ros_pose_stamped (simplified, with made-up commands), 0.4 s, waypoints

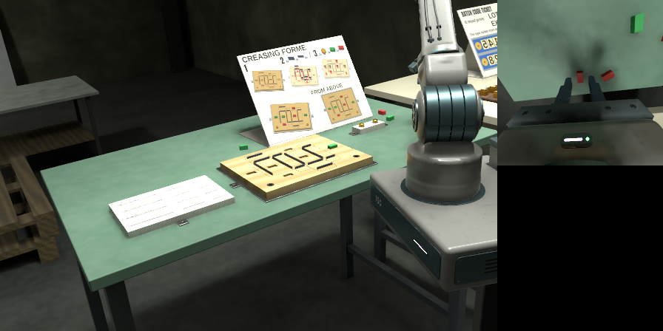R -205 -531 44, 1 0 -100, 32 -95 0, 32. Base. Camera 554 858 517, -10 -92 -38, -98 15 -10
pose: {position: {x: -0.2052, y: -0.5309, z: 0.0439}, orientation: {x: -0.987, y: -0.160, z: -0.006, w: 0.000}}
gripper: {position: 0.0320}
base: {forward: 0.0000, left: 0.0000, turn_left: 0.000}

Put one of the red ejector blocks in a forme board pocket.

pose: {position: {x: -0.2072, y: -0.5314, z: 0.0195}, orientation: {x: -0.987, y: -0.158, z: -0.005, w: -0.002}}
